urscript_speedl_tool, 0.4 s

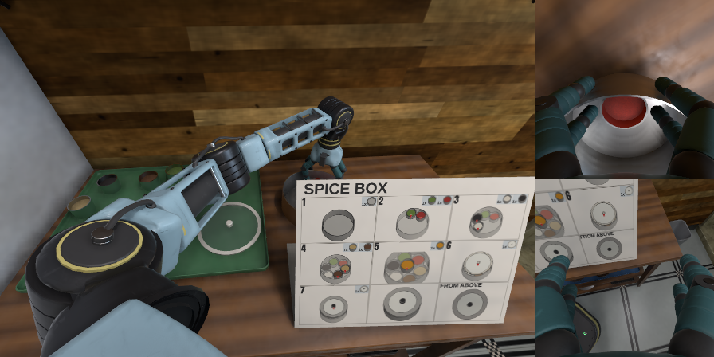R 416 340 50, 12 67 73, 99 -4 -13, 112, tips 19 -66 131, 19 66 131, -19 66 131, -19 -66 131. L 165 485 535, 2 100 5, 90 0 -44, 62, tips 19 39 131, 19 -39 131, -19 -39 131, -19 39 131. Base. Head 45 42. Camera 537, 0 67 74, 100 0 0

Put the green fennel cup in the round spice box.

speedl(in_tool([0.000, 0.000, 0.000, 0.00, 0.00, 0.00]), a=5) # right
rq_move(0) # right
set_thumb([0.000, 0.000, 0.000]) # right
set_index([0.000, 0.000, 0.000]) # right
set_middle([0.000, 0.000, 0.000]) # right
set_ring([0.000, 0.000, 0.000]) # right
speedl(in_tool([0.006, -0.001, -0.093, 0.00, 0.00, 0.00]), a=5) # left
rq_move(113) # left
set_thumb([0.000, 0.000, 0.000]) # left
set_index([0.000, 0.000, 0.000]) # left
set_middle([0.000, 0.000, 0.000]) # left
set_ring([0.000, 0.000, 0.000]) # left
set_base([0.000, 0.000, 0.000])
set_head([0.00, 0.00])
